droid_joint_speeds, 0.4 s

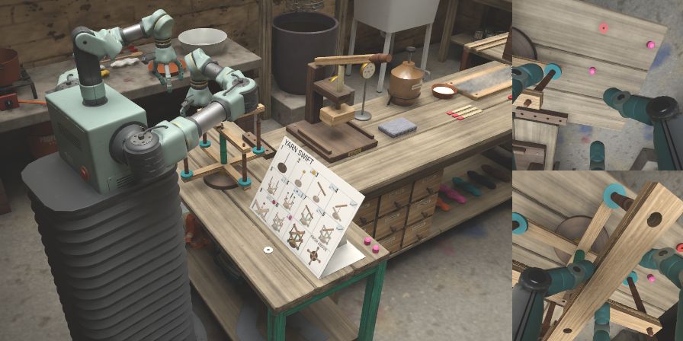R joints 96 -2 -89 86 -119 108 152, 446 114 1037, 0 4 -100, 15 99 4, 56, tips 0 -12 146, 38 29 146, -38 29 147. L joints 94 60 -76 94 -138 137 108, 486 390 1092, -1 0 -100, -57 82 0, 82, tips 0 15 147, 56 -33 147, -57 -33 146. Torso joints 402. Base. Camera -490 -1278 1959, 54 63 -56, 76 -65 -1

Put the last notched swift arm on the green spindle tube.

[-0.04, 0.05, 0.02, 0.11, -0.06, -0.07, 0.09, 0.71, 0.000, 0.000, 0.000, 0.000, 0.000, 0.000, 0.000, 0.000, 0.000, 0.00, 0.00, 0.00, 0.00, 0.00, 0.00, 0.00, 0.43, 0.000, 0.000, 0.000, 0.000, 0.000, 0.000, 0.000, 0.000, 0.000, 0.000, 0.000, 0.000, 0.000]
